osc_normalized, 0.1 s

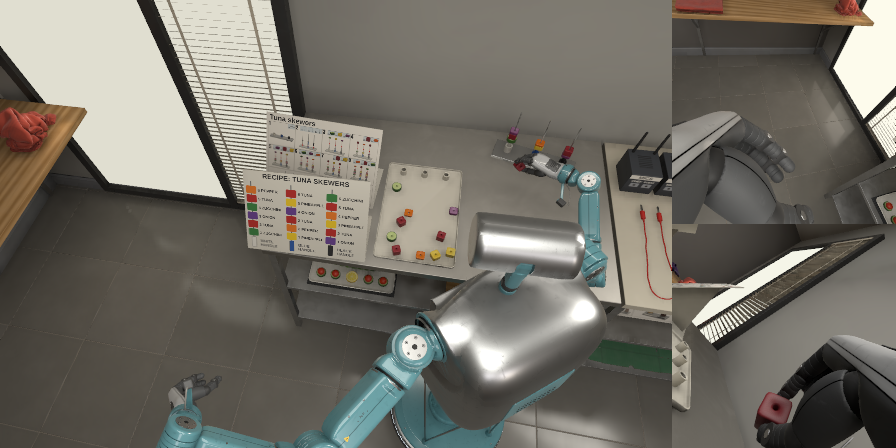R 473 -475 154, 71 15 -69, 59 42 69, 13, tips 15 26 124, 15 63 126, 6 45 63. L 218 684 340, 37 -64 -67, -52 -74 42, 36, tips 15 -21 125, 21 -72 126, 4 -72 125. Base. Camera -176 470 1433, 49 -19 -85, -45 -89 -6

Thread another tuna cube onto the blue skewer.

[0.015, -0.051, 0.028, 0.065, 0.048, -0.080, 1.00, 0.000, 0.000, 0.000, 0.000, 0.000, 0.000, 0.000, 0.000, 0.000, 0.000, 0.000, 0.000, 0.000, 0.000, 0.000, 0.25, 0.000, 0.000, 0.000, 0.000, 0.000, 0.000, 0.000, 0.000, 0.000, 0.000, 0.000, 0.000]
